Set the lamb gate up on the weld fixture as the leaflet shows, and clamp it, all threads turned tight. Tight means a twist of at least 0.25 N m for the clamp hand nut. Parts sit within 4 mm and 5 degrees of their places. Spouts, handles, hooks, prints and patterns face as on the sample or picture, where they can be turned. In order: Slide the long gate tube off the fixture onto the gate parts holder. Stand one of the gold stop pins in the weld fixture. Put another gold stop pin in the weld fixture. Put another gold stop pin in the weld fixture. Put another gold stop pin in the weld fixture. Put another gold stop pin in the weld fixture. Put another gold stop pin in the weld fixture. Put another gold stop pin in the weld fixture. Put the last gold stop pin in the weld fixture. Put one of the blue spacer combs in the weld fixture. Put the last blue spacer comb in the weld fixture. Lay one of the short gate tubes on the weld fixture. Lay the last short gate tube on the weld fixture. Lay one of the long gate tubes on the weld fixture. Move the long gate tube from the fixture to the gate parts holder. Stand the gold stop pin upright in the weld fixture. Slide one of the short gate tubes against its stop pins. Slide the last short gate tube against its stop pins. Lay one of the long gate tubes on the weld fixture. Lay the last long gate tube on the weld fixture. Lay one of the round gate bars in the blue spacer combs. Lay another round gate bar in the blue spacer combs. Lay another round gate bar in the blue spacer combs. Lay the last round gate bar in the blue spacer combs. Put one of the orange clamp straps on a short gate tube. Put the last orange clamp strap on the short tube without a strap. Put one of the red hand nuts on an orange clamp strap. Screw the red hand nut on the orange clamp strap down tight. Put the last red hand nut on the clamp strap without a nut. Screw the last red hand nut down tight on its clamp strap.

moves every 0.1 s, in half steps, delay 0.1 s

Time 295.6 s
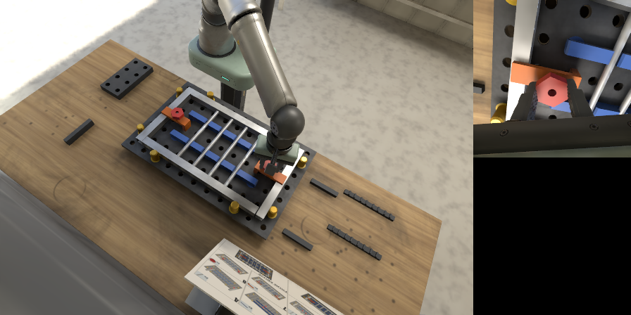C560 R537675344500600502410499543037e502584420

R498504500499604506500
R498504500498606508500e527498506
R498504500501606506500
R498504501501604506500
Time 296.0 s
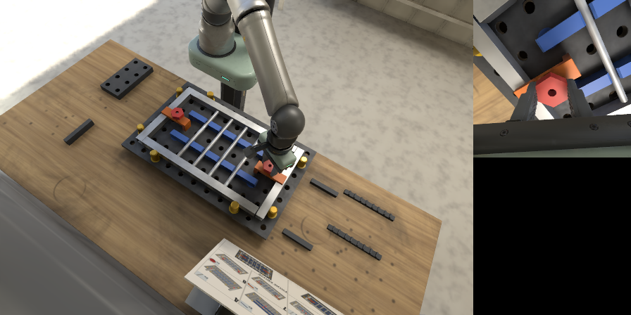C560 R538675344500600501468499595037e507583421

R498504501499604506500
R498504501499606506500
R498504501501606504500
R498504501499604504500
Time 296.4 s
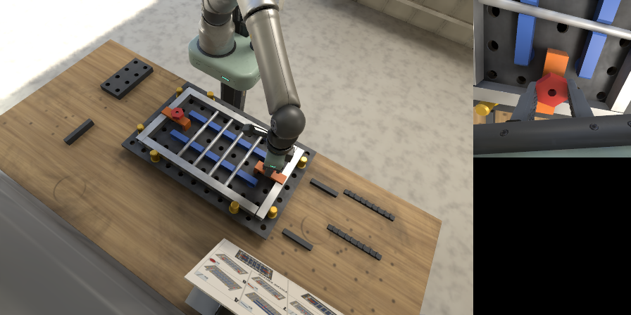C560 R537675344500600501545499590037e513582423

R498504501499604506500
R498504501501598506500
R498504501501560504500
R498504501499522504500
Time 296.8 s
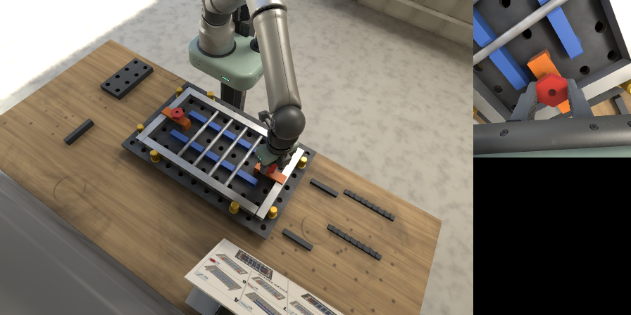C560 R537675344499600502589500545037e518583425

hold
hold
R498504501501500504515
hold
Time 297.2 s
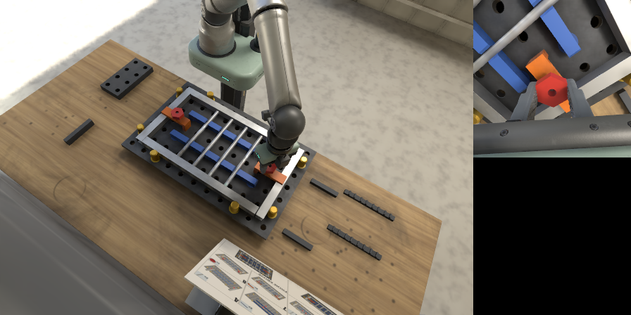C560 R537675344499600502590500543052e518583424

hold
hold
R500500500500492500500
R500500500500456498500
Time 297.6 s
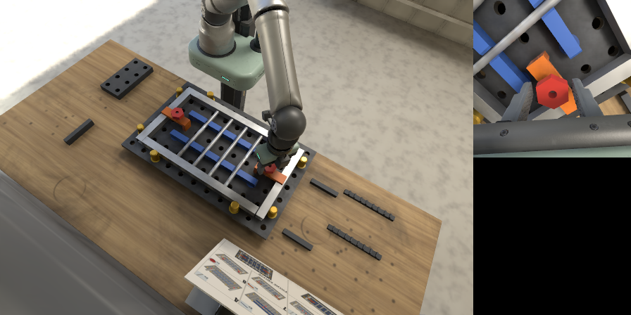C560 R537675344498600502589501545052e518583424

R500500500500416498500
R498500500500398498500
R500500500502396499500
R500500500502396499500
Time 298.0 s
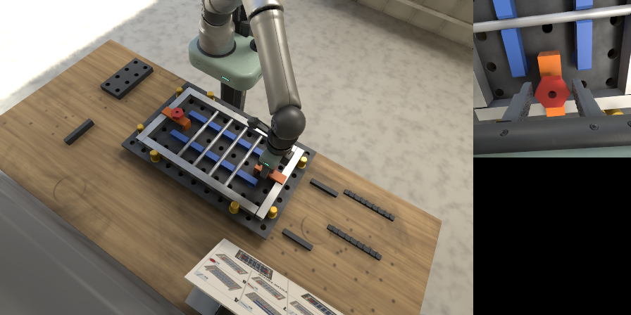C560 R537675344498600502538499593052e513582423

R500500500502396499500
R500500500502394499500e467504490
R500500500502394499500
R500500500502396499500
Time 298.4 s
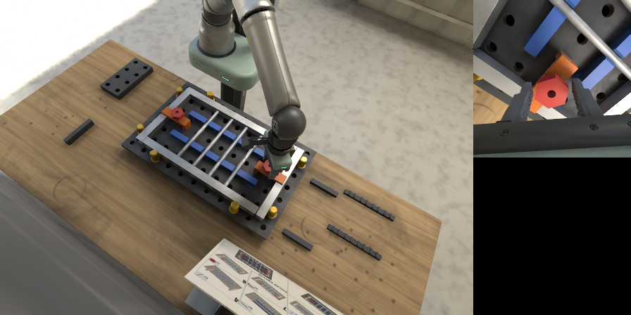C560 R537675344498600502459498591052e507583421

R500500500502396499500
R500500500502396499500
R500500500502396499500
R500500500502396499500
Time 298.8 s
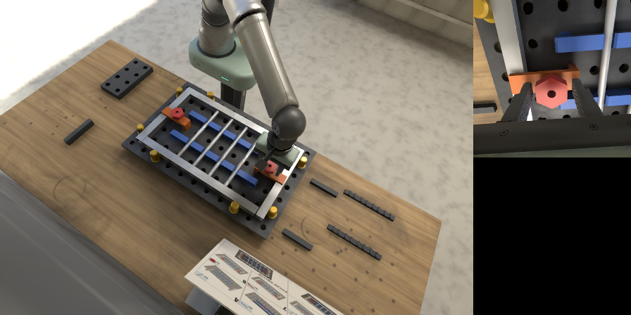C560 R537675344498600502406497534052e502584419

R500500500502396499500
R500500500502396499500
R500500500502394499500e470512489
R500500500502394499500
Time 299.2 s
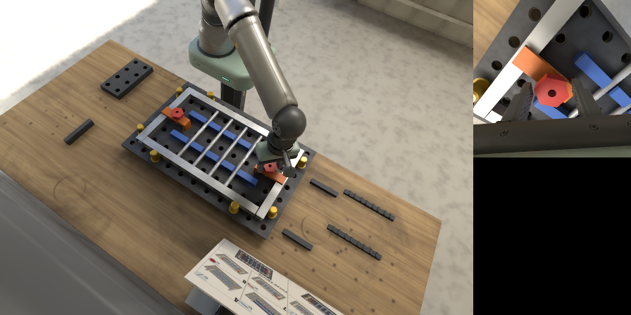C560 R537675344498600502410499456052e496586417

R500500500502396499500
R502500500502396499500
R500500500502394499500
R498502500502396499500
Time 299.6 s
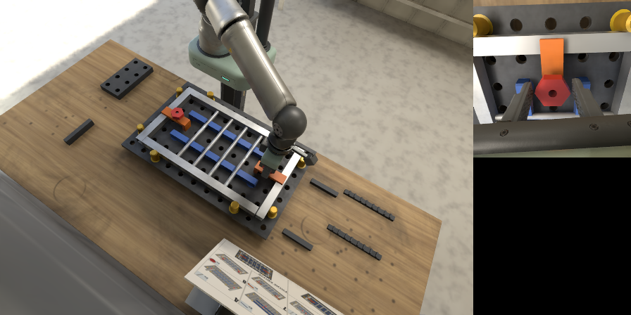C560 R537675344498600502470501405052e491589415

R500500500502396499500
R500500500502396499500e472520487
R500500500502396499500
R500500500502394499500
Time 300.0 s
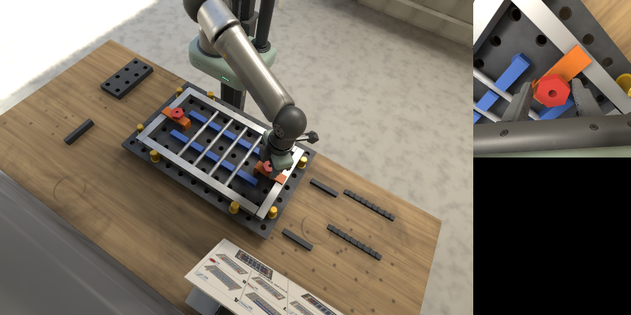C560 R537675344498600502547503412052e485593412

R502500500502402499500
R500502500500440498500
hold
hold
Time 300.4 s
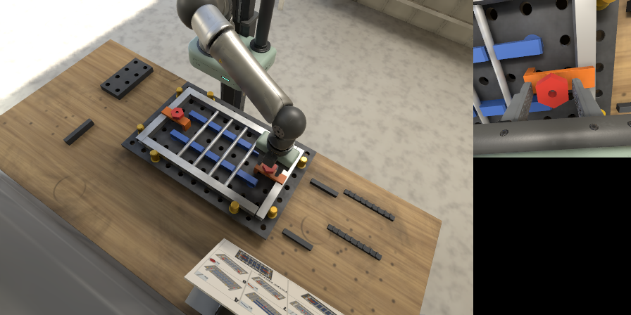C560 R537675344498600501582502443052e483595411

R502498500500500500460
R500500500500500500460
R500500500500500500462
hold
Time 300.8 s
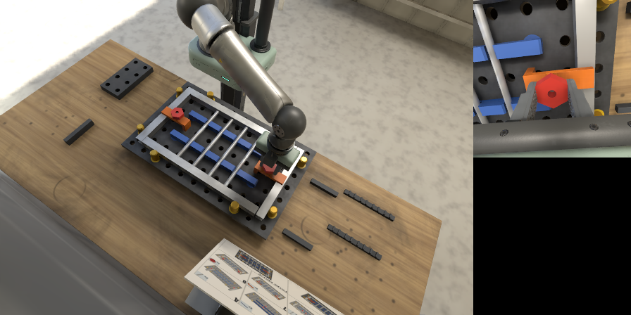C560 R537675344498600501582502444037e483595411

R500500502500508500500
R500500502500546500500
R500500502500584502500
R500500502498602501500
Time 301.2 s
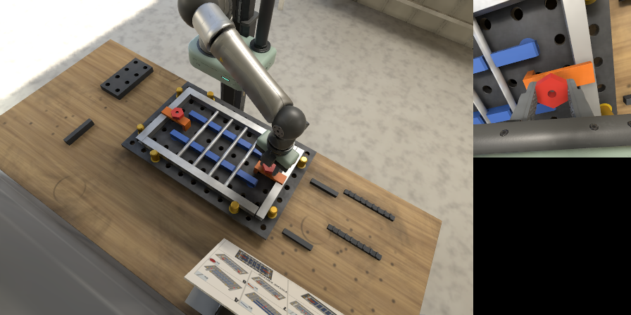C560 R537675344498600502560502420037e485593412

R500500502498606501500e519484508
R500500502497606503500
R500500502497606503500
R500500502497606503500
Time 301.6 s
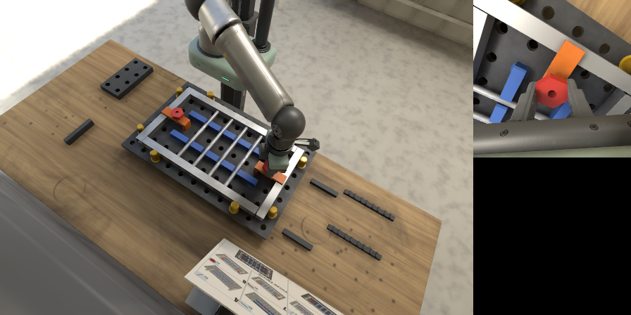C560 R537675344499600502484502401037e489590414

R500500502497606503500
R500500502497606503500
R500500502497608505500
R500500502499608506500
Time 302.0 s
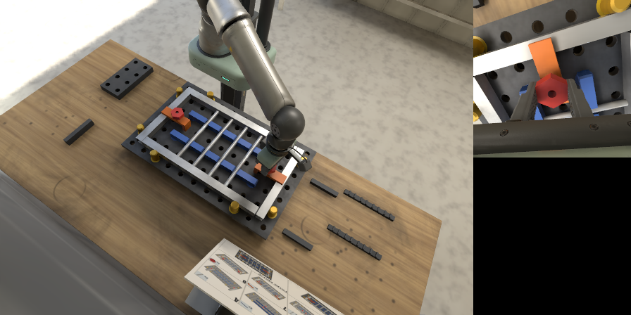C560 R537675344499600502417501443037e495587417

R500500502497606505500e524490510
R500500502497606505500
R500500502499606506500
R500500502499606506500
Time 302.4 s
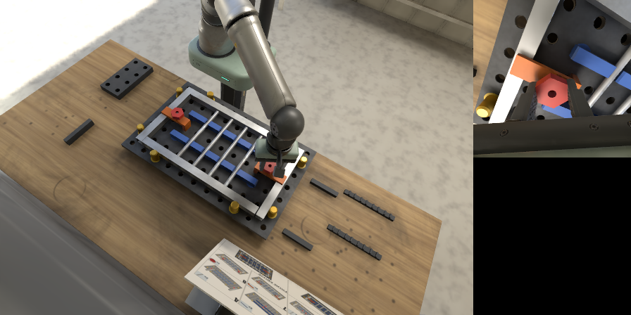C560 R537675344500600502402500521037e499585419

R500500502499606506500
R500500502499606506500
R500500502501606506500
R500500502501604506500
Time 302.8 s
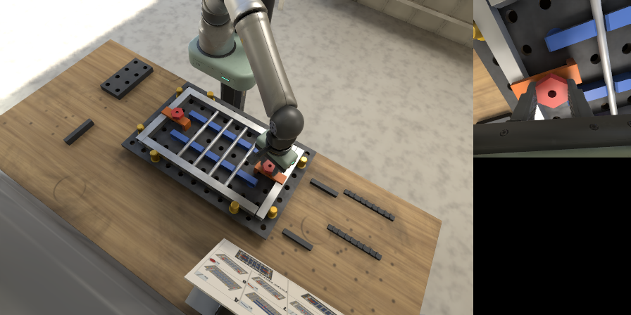C560 R537676344500600501448499585037e506583421

R500500502501604506500
R500500502501604506500
R500500502501606506500
R500500502501606506500
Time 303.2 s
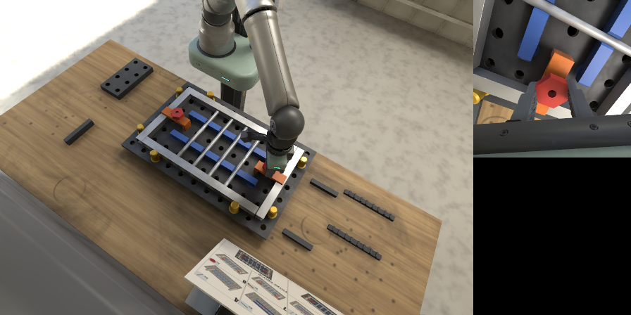C560 R537676344499600501525499597037e512582423

R500500502499604504500e523502505
R500500502499604504500
R500500502499598504500
R500500502499562504500
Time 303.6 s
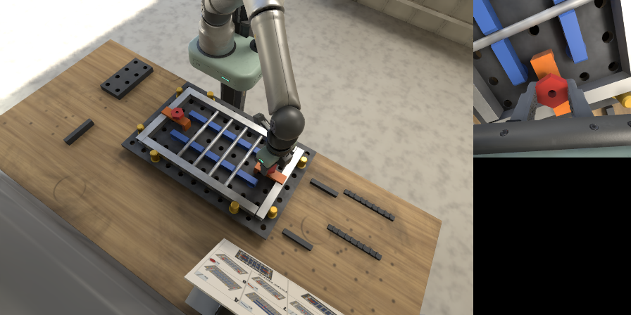C560 R537676344500600502586500551037e517583424

hold
hold
hold
R500500502501500504515
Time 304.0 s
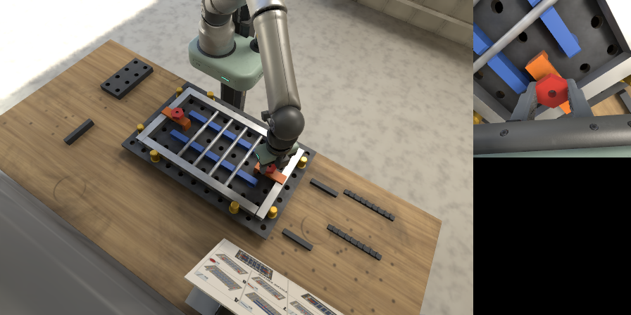C560 R537676344500600502590500543037e518583425

hold
hold
R499500498
R500500498500474500500
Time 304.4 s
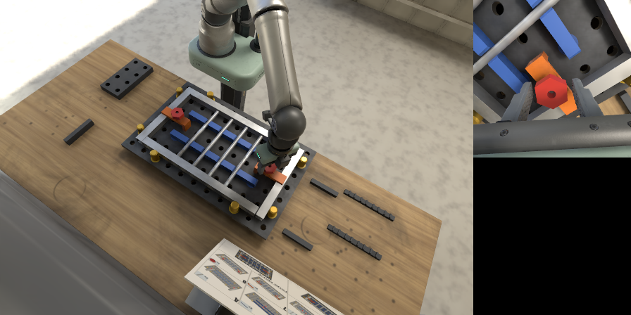C560 R537676344498600502591501542052e518583424

R500500500500432498500
R498500500500404498500
R498500500502396499500
R500500500502396499500
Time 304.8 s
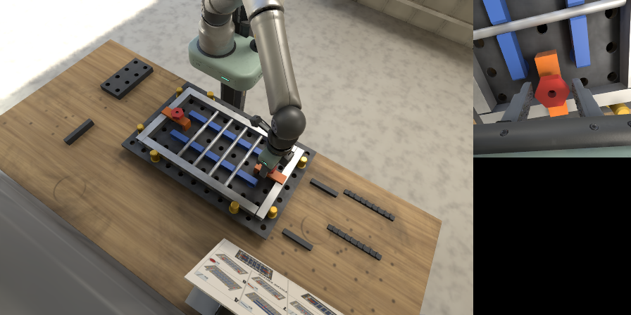C560 R537676344498600502547499588052e514583423

R500500500502396499500
R500500500502396499500
R500500500502396499500
R500500500502394499500
